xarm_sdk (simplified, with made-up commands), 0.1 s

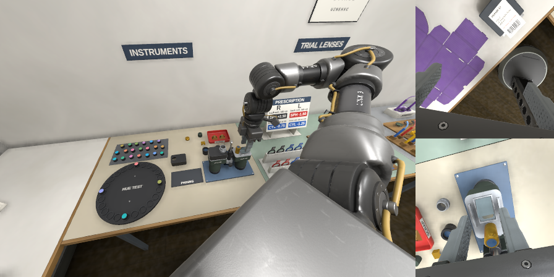R 334 -444 1018, 0 0 -100, -87 49 0, 38. L 372 528 1269, 0 0 -100, 0 -100 0, 110. Base. Head -39 44. Camera 114 -52 1464, 56 -45 -70, -63 -78 0
right.set_servo_cartesian([334.1, -443.5, 1018.2, 179.8, -0.1, -119.0])
right.set_gripper_position(292)
left.set_servo_cartesian([371.8, 528.4, 1269.0, 180.0, 0.0, 0.0])
left.set_gripper_position(850)
base.move(0.0, 0.0, 0.0)
head.move(-38.9, 44.0)

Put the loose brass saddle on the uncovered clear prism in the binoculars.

right.set_servo_cartesian([357.2, -438.0, 1036.7, 179.8, -0.1, -119.0])
left.set_servo_cartesian([371.6, 528.6, 1268.9, 180.0, 0.0, 0.0])
